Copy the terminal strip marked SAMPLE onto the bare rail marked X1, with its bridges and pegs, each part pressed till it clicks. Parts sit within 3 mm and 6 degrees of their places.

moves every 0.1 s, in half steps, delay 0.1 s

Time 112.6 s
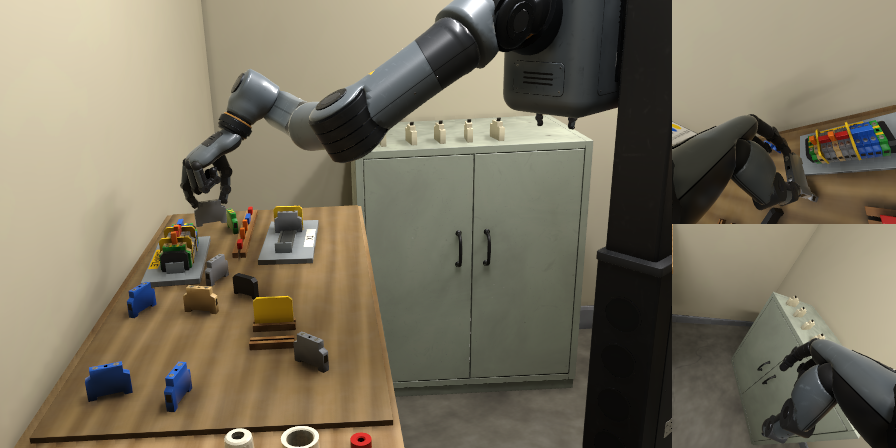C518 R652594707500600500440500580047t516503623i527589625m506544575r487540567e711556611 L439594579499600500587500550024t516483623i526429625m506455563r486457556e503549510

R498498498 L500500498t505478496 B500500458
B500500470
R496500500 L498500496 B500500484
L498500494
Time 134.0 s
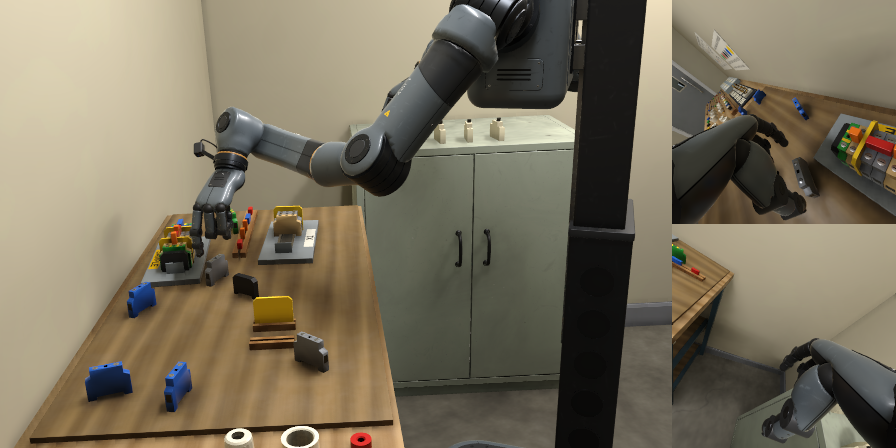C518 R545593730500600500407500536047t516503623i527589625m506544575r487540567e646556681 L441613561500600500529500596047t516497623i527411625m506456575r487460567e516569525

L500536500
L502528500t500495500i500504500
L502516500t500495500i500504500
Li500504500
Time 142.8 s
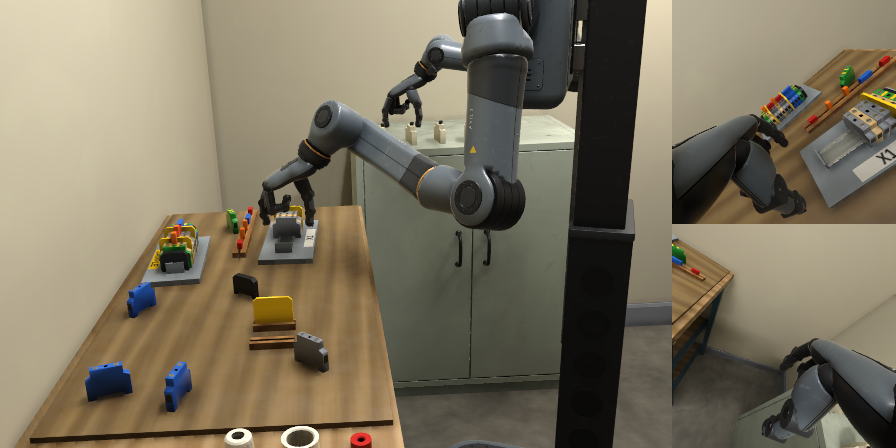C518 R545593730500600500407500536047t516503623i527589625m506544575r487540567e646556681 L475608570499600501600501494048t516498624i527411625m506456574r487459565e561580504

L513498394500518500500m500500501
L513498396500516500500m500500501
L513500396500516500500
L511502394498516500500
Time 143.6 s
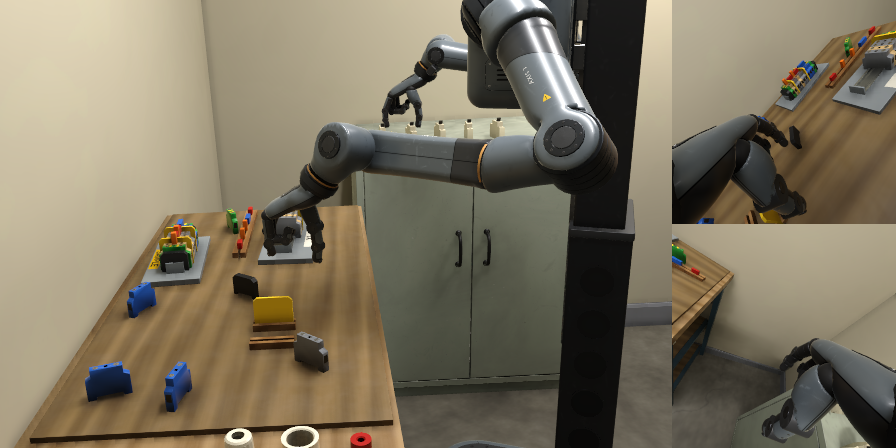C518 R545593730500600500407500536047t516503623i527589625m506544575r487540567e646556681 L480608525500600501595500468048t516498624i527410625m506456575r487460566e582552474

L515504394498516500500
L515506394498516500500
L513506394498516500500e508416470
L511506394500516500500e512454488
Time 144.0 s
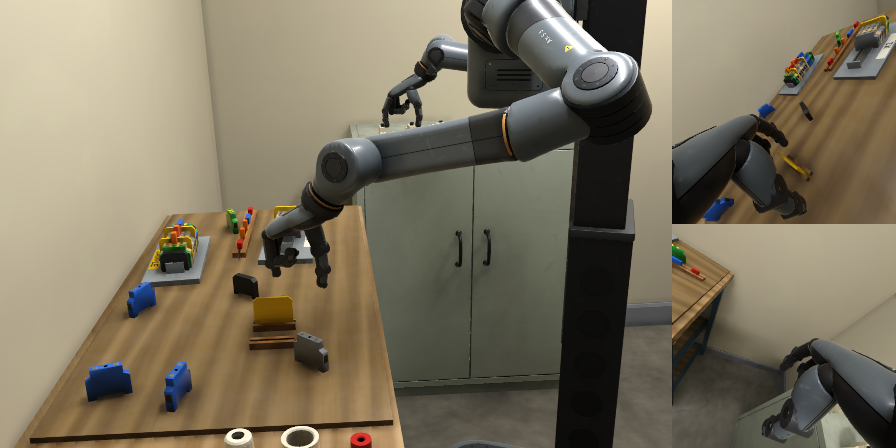C518 R545593730500600500407500536047t516503623i527589625m506544575r487540567e646556681 L483609502500600500590500456048t516498624i527410625m506456575r487460566e586533466

L511508396498516500500e518496504
L513510400498514500500e522530516
L513512420500512500500e516544520
L509516444500510500500e504534514
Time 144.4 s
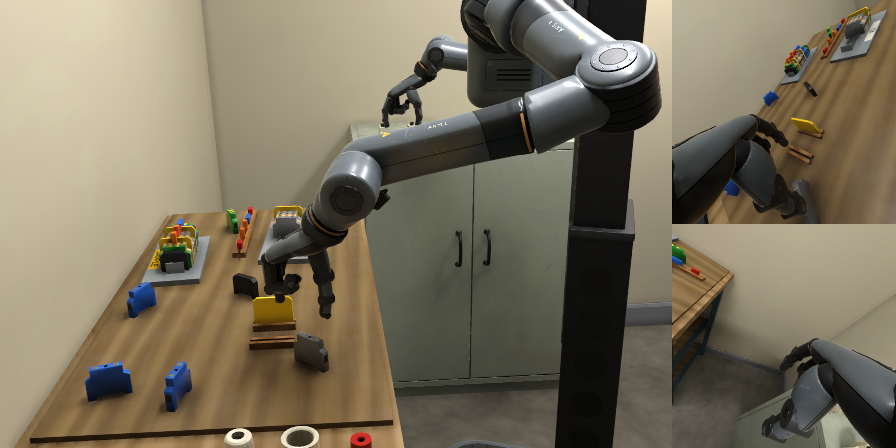C518 R545593729500600500407500536047t516503623i527589625m506544575r487540567e646556681 L486611482499600501585501447048t516498624i527410625m506456575r487460566e590537469

L504512472
L502506490498502498500
hold
hold
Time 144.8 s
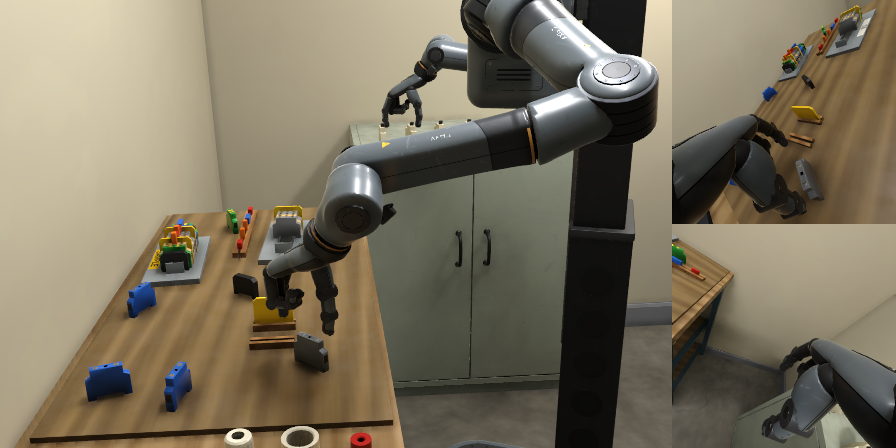C518 R545593730500600500407500536047t516503623i527589625m506544575r487540567e646556681 L486613478500600500583500445048t516498624i527410625m506456575r487460566e590538469

hold
L506516500t501497500i500505500
L510532500500498498500t501496500
L508538500i499506500
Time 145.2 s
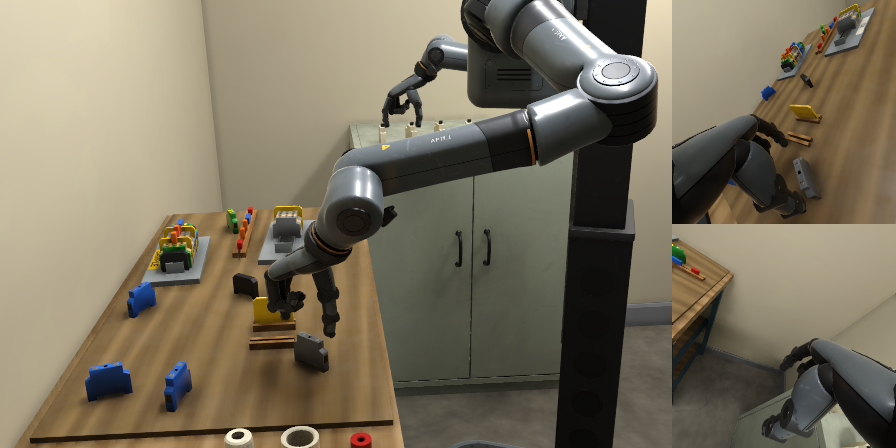C518 R545593729500600500407500536047t516503623i527589625m506544575r487540567e646556681 L488616478501600500584499445044t517496624i527414625m506456575r487460566e590539470

L502532500t500496500i499505500
L500518500t500496500i500505500
L500506500i500505500
Lt500497500i500505500
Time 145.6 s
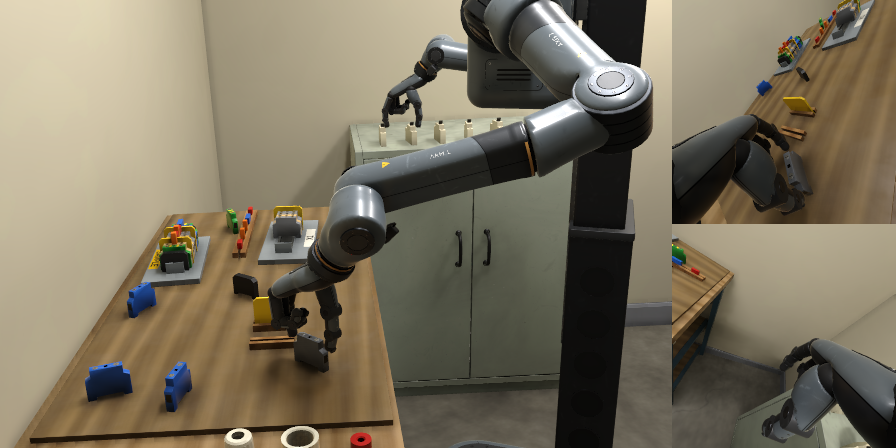C518 R545593729500600500407500536047t516503623i527589625m506544575r487540567e646556681 L488621478501600500584499446037t517492624i527420625m506456575r487460566e589541470

Li500505500
Lt500497500i500505500
Lt500497500i500505500
Lt500496500i500505500
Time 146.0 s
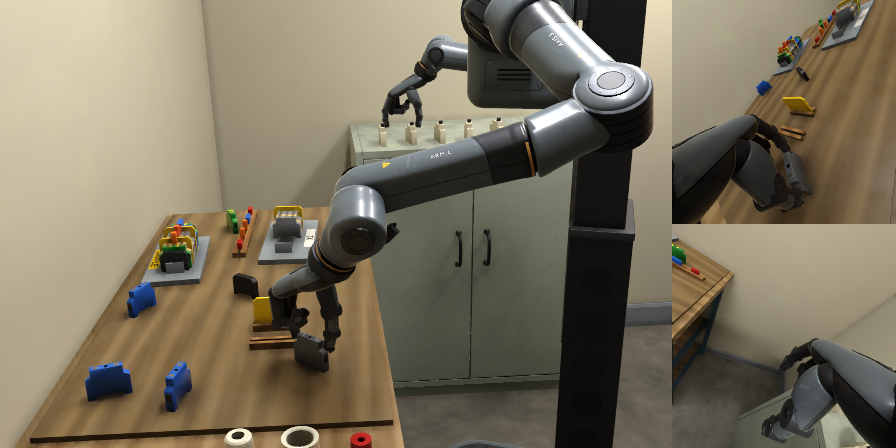C518 R545593730500600500407500536047t516503623i527589625m506544575r487540567e646556681 L488621478501600500584499446031t517489624i526426625m506456575r487460566e589541470

Lt500496500i500505500
Lt500496500i500505500
Lt499500500i500501500
Lt500493499i499507498m500500499r500500499
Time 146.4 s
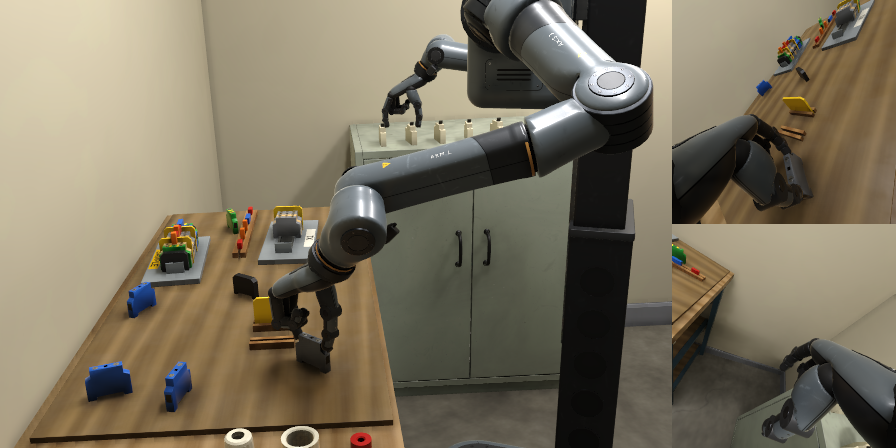C518 R545593730500600500407500536047t516503623i527589625m506544575r487540567e646556681 L488621478501600500584499446027t517487624i526429625m506456575r487460566e589541470

Lt501485498i499513496m500500497r500500497
Lt502479496i499518494
Lm500500497r500500497
Lt503479497i498519495m500500497r500500497
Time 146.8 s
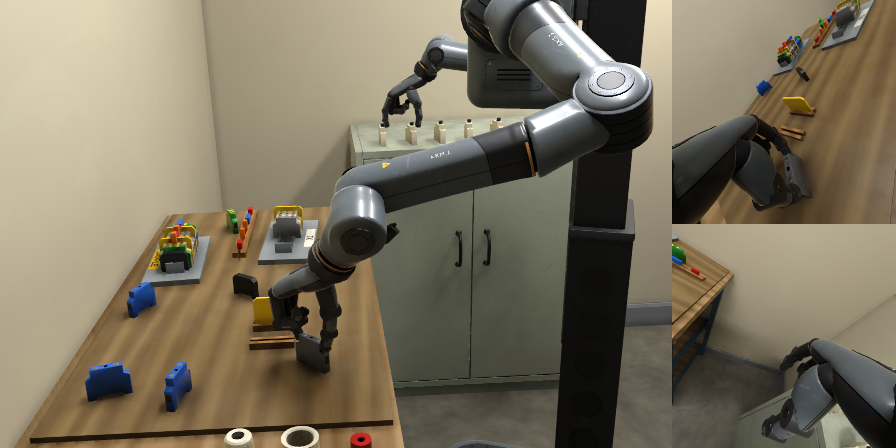C518 R545593729500600500407500536047t516503623i527589625m506544575r487540567e646556681 L488621478501600500584499446024t515484623i526431624m506456572r487460564e589541470

Lm500500497r500500497
L500496500t504480497m500500497r500500497
L500474502
L498452508502498500500i498520494m500500497r500499497
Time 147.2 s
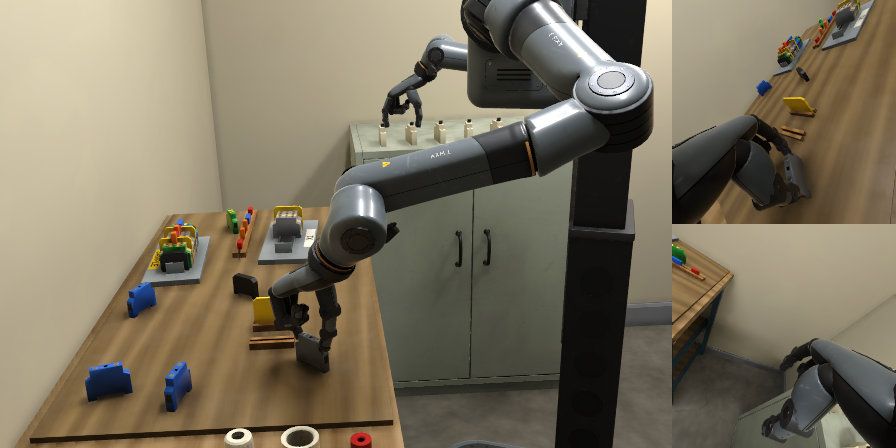C518 R545593729500600500407500536047t516503623i527589625m506544575r487540567e646556681 L488617478501600500584499446024t515484623i526431625m506456568r487460560e590540470

L496436534502494500500e518494504
L493430562500490500500e522510512
L489438584500486500500t505480497m500500497r500499499e516518514
L487450598500484500500
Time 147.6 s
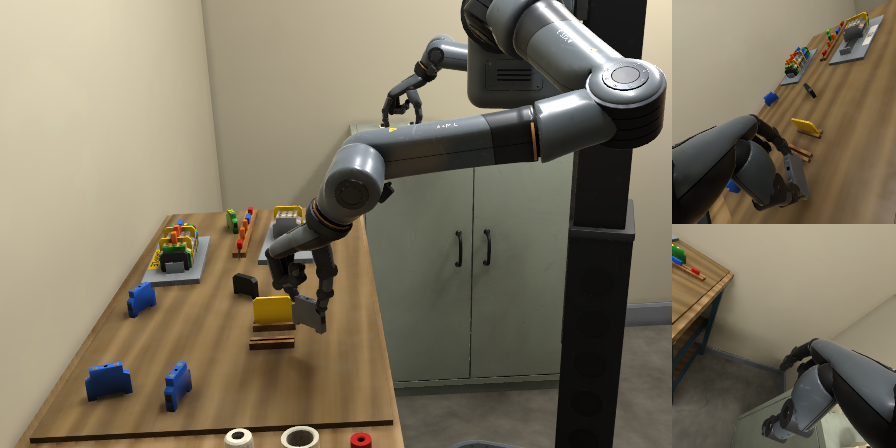C518 R545593729500600500407500536047t516503623i527589625m506544575r487540567e646556681 L486605489501600500588499452024t515484623i526431625m506456566r487459558e594541472

L485464606500484500500
L485472608502482500500m500499499r500499499
L485478608502482500500
L485480610500482500500
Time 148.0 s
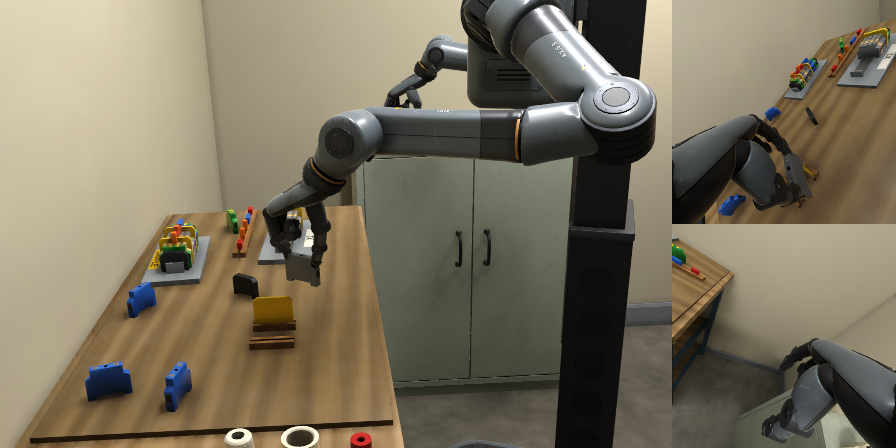C518 R545593729500600500407500536047t516503623i527589625m506544575r487540567e646556681 L483599512501600500593499464025t517484624i526431625m506455563r486457557e590549475

L485484610500482500500
L485486612502482502500
L485488612502482502500
L485490612500482500500
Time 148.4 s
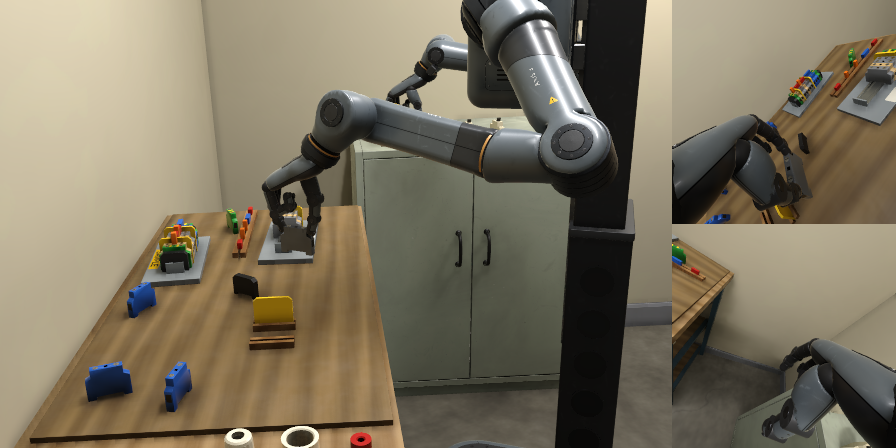C518 R545593730500600500407500536047t516503623i527589625m506544575r487540567e646556681 L480595536500600501597500477025t517485624i526431625m506455563r486457556e579562481

L485494610500482500500
L485496610500482500500
L485498612500482500500
L485498612500482500500
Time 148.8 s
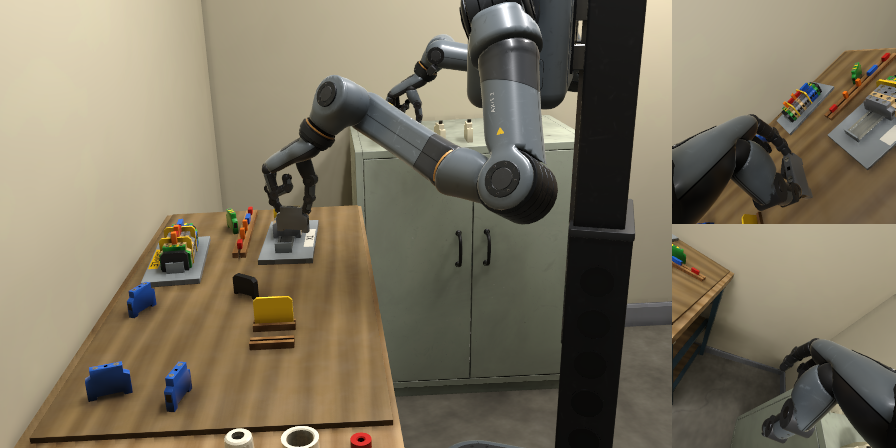C518 R545593729500600500407500536047t516503623i527589625m506544575r487540567e646556681 L477594560500600500600500491025t517485624i526431625m506455563r486457556e560574494

L485502612500482500500
L485504612500482500500e427528593
L487506612502482500500e435520597
L487510610502482500500e445514599
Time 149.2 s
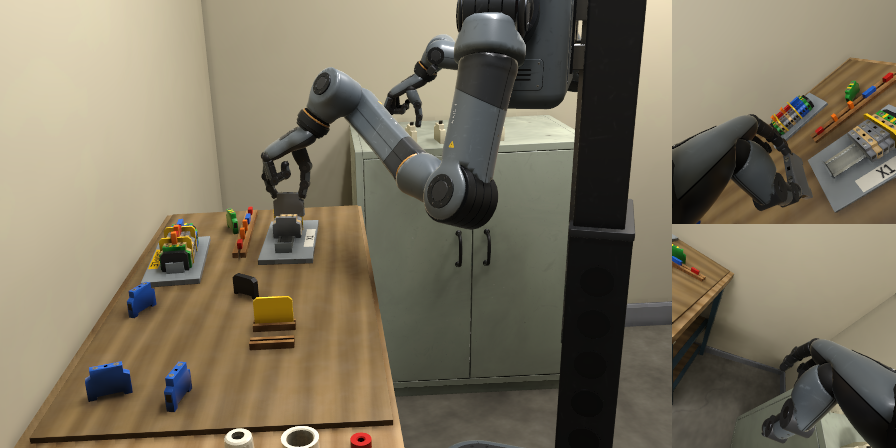C518 R545593730500600500407500536047t516503623i527589625m506544575r487540567e646556681 L474595584500600500600500505025t517485624i526431625m506455563r486457556e545581515

L487518602500484500500
L487524590500486500500
L493532560502490500500
L498536526502496500500
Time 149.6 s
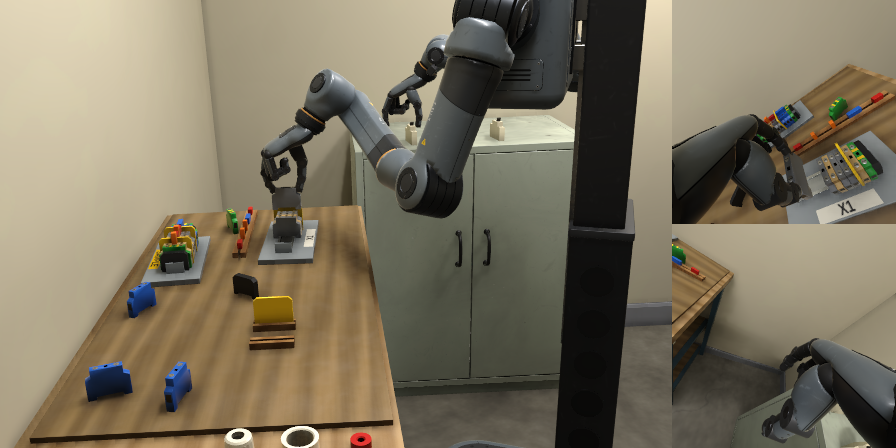C518 R545594730500600500407500536047t516503623i527589625m506544575r487540567e646556681 L471600603500600500599500515025t517485624i526431625m506455563r486457556e538582532

L500524504
hold
hold
hold
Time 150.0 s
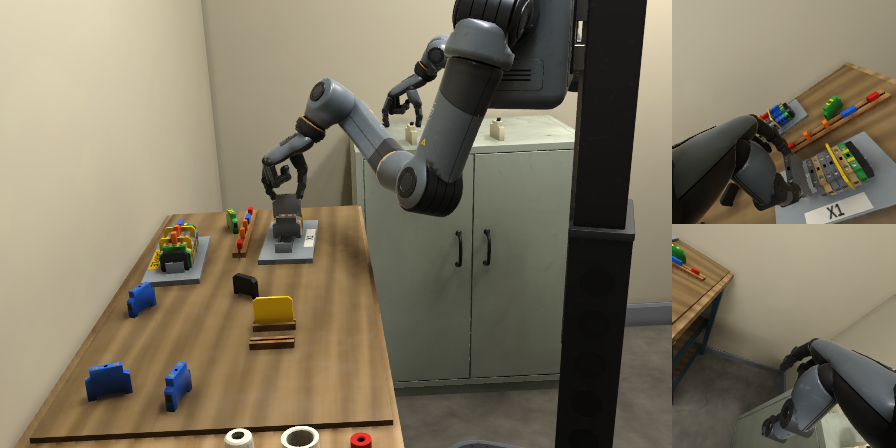C518 R545593729500600500407500536047t516503623i527589625m506544575r487540567e646556681 L471603603500600500599500516025t517485624i526431625m506455563r486457556e539582532

hold
L494520498
L490538496
L494546498
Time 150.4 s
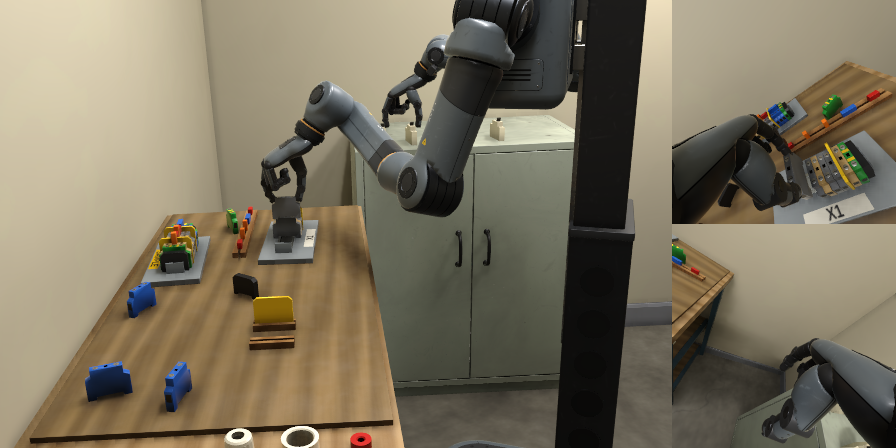C518 R545593730500600500407500536047t516503623i527589625m506544575r487540567e646556681 L470607603500600500599500516025t517485624i526431625m506455563r486457556e539582531

L498546502
L500538506e502500494
L500528506
L500522502
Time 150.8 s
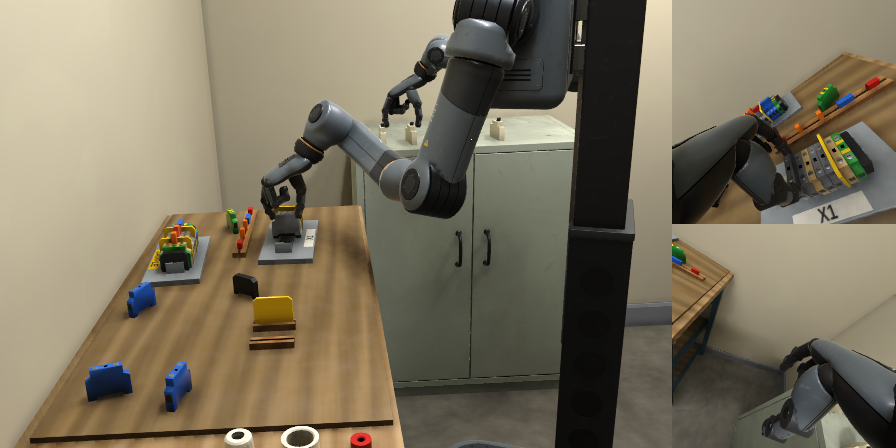C518 R545593730500600500407500536047t516503623i527589625m506544575r487540567e646556681 L470615604500600500599500516025t517485624i526431625m506455563r486457556e540582530

L502522502
L502524502
L502530500500498500500
L502538500
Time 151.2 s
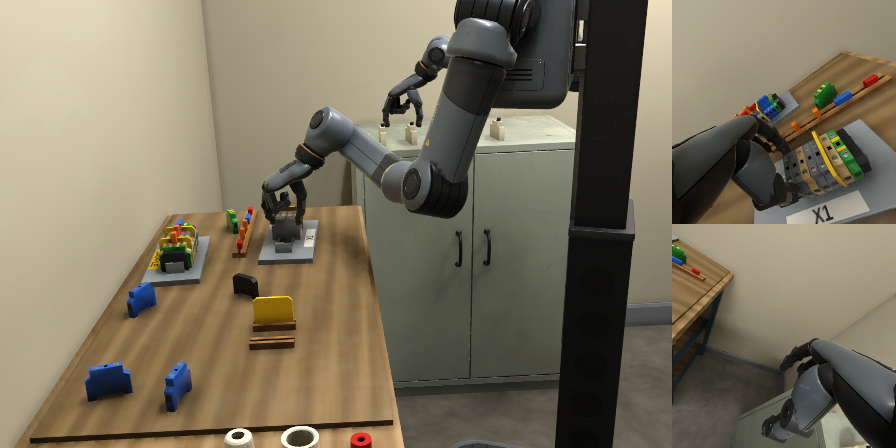C518 R546593729500600500407499536047t516503623i527589625m506544575r487540567e646556681 L470617604498600501599501516025t515484623i526431625m506455563r486457556e541583530

L504544500t503480496
L504544500
L504540500
L502524498
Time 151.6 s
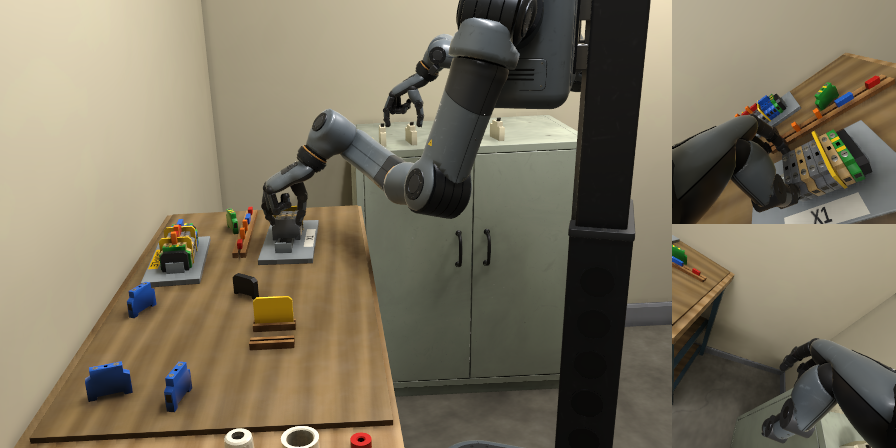C518 R546593729499600500407499535047t516503623i527589625m506544575r487540567e646556681 L470618604496600502598504517025t515485623i525431624m506455563r486457556e541583530

L500506496
L500502496
hold
hold
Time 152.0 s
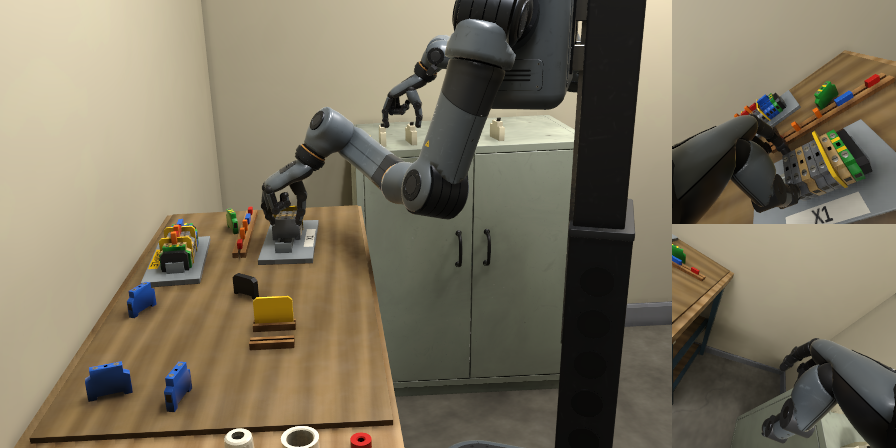C518 R545594730500600500407500536047t516503623i527589625m506544575r487540567e646556681 L469617604499600501599501517025t515485623i525431624m506455563r486457556e541583530

hold
L500502498t502484498i499514496
L500496498t501495500i500505499
L500474494t500501500i500499500
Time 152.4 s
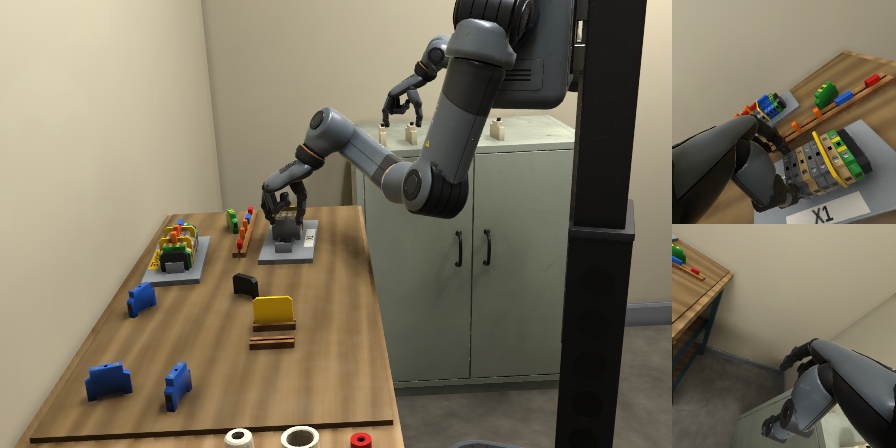C518 R545593730500600500407500536047t516503623i527589625m506544575r487540567e646556681 L469617604499600500599501516026t515485623i526431625m506455563r486457556e541583531

L500454484t500501500i500499500e492496490
L503452450t500502500i500499500e502496462
L505472414498502500500t501506500i501490500m500501504r500501504
L503486394t501510500i501485500m500500506r500501505
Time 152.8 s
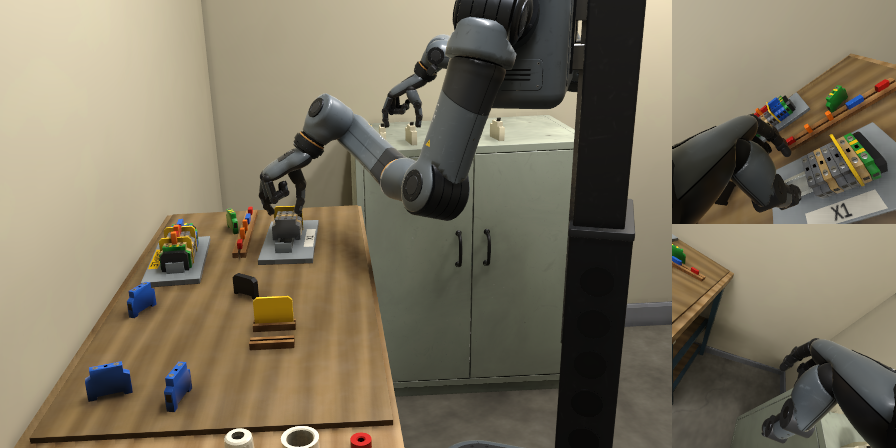C518 R545593730500600500407500536047t516503623i527589625m506544575r487540567e646556681 L470609594499600500599501516029t515488623i526428625m506455564r486458557e542582523

L501490392t501514500i502481500m500500506r500501505
L501494394t501516500i502482500m500500506r500501505
L503496394498500498500t501515499i502484500m500500505r500501505e541478420
L503498394t501508500m500501504r500501504e541472422
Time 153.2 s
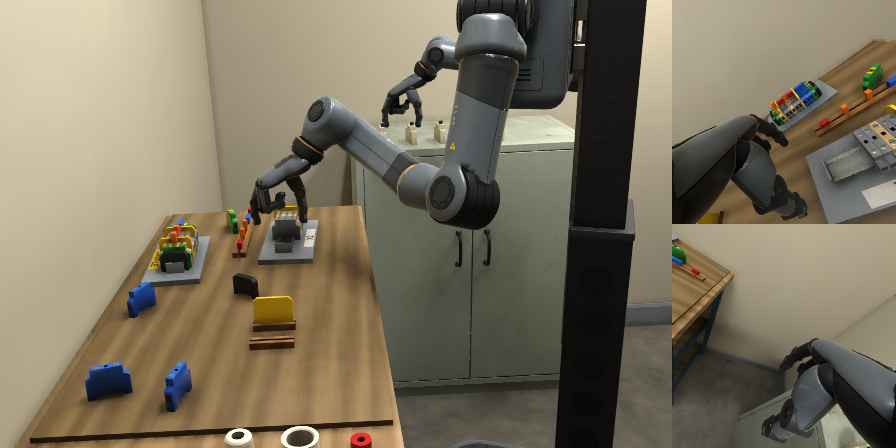C518 R545593730500600500407500536047t516503623i527589625m506544575r487540567e646556681 L470608571500600500599501515059t517506623i528405625m506456572r487459564e551579506

L503498392498502500500t500502500
L503500392m500500502r500500501
L503502394m500500501
L503502394498500500500
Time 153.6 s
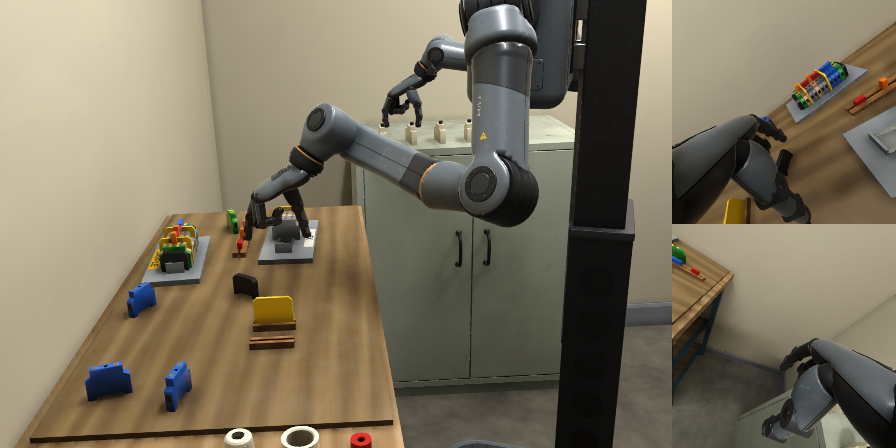C518 R545593729500600500407500536047t516503623i527589625m506544575r487540567e646556681 L471607548500600499599501514063t517508623i528400625m506456575r487460566e562572491

L503502394
L501504394
L501506394498500500500
L503508396e540454462
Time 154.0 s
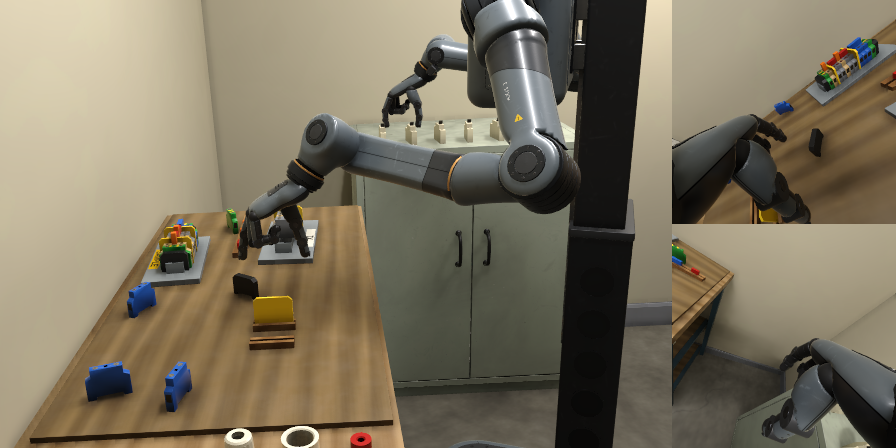C518 R545593730500600500407500536047t516503623i527589625m506544575r487540567e646556681 L471608525500600498599500514063t517508623i528400625m506456575r487460566e573563482

L503510404498500500500
L501512424
L501514446
L500510472
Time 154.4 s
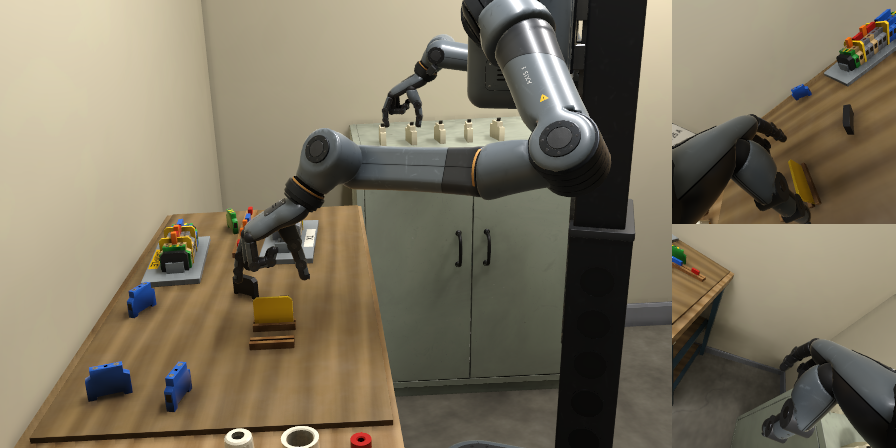C518 R545593729500600500407500536047t516503623i527589625m506544575r487540567e646556681 L472611508500600498599500514063t517508623i528400625m506456575r487460566e579556477

hold
hold
hold
hold
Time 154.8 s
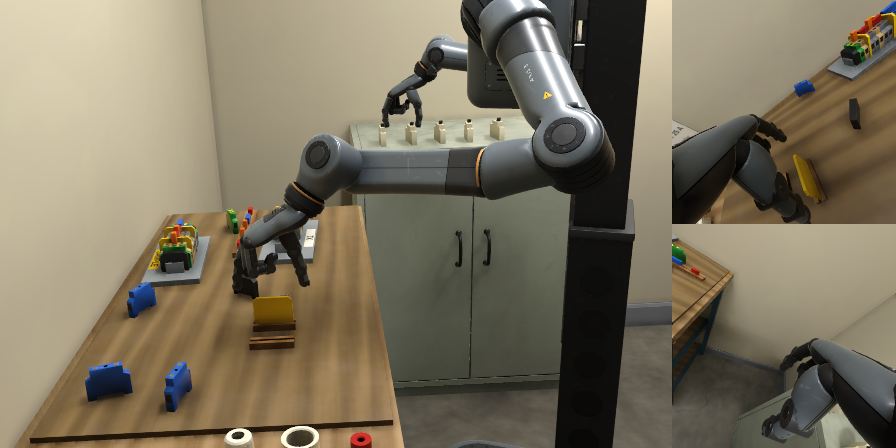C518 R545593730500600500407500536047t516503623i527589625m506544575r487540567e646556681 L472611507500600497599500514063t517508623i528400625m506456575r487460566e580556477

L500518502t500496500i500503500
L500538504t500494500i499506500
L500544504500498500500t500494500
L500538502t500495500i500505500
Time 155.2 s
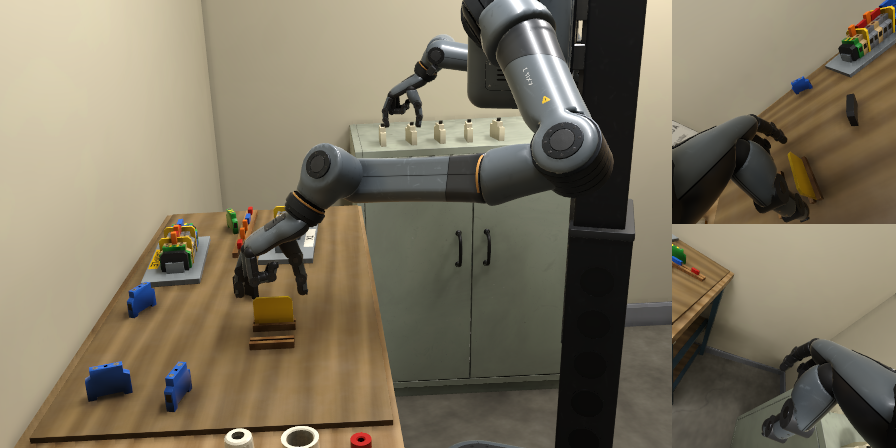C518 R545593730500600500407500536047t516503623i527589625m506544575r487540567e646556681 L472617508500600497599500514055t517502623i528406625m506456575r487460566e580559479

L500522500t500494500i500505500
Lt500494500i500505500
Lt500494500i500505500
Lt500494500i500505500
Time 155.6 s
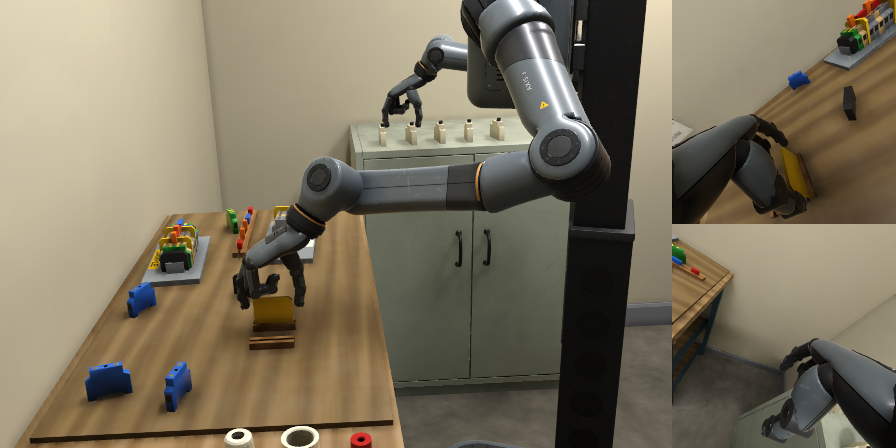C518 R545593730500600500407500536047t516503623i527589625m506544575r487540567e646556681 L472620508500600497599500515045t517496623i527411625m506456575r487460566e580560480

Lt500495500i500505500
Lt500495500i500505500
Lt500501500i500501500
Lt500496500i500505500m500500499
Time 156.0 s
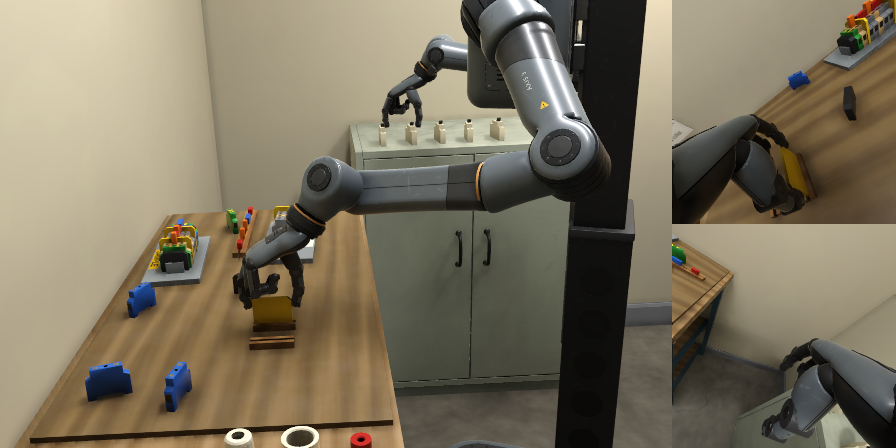C518 R545593730500600500407500536047t516503623i527589625m506544575r487540567e646556681 L472620508500600497599500515040t517492623i527416625m506456574r487460566e580560480

Lt500491500i499510500m500500497r500500497
Lt501486499i499513499
Lm500500497r500500497
Lt502486499i499513499m500500497r500500497
Lt502486499i499513499m500500497r500500497
